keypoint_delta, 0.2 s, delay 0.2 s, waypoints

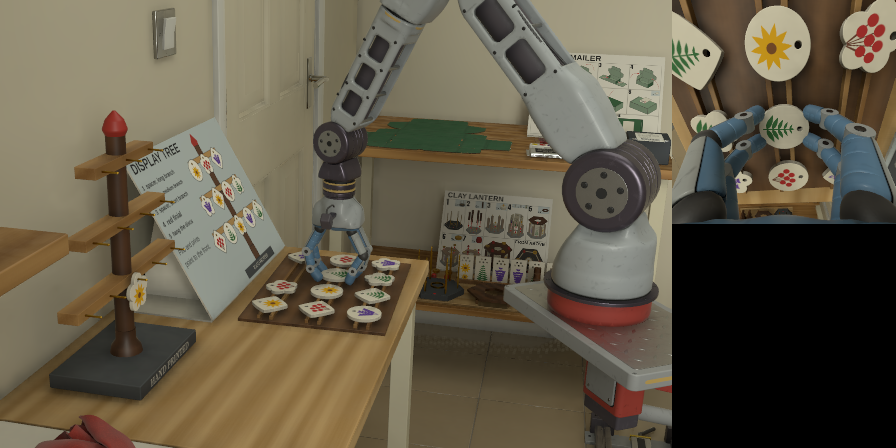R 13 592 1577, -1 100 0, -97 -1 25, 41, tips 19 -28 146, 18 29 146, -18 30 146, -18 -29 146. Base. Camera 614, 1 30 95, 100 -2 0

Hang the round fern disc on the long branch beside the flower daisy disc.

R498458464457503515484491507t500508498i500487497m500488497r500513497 B500500500
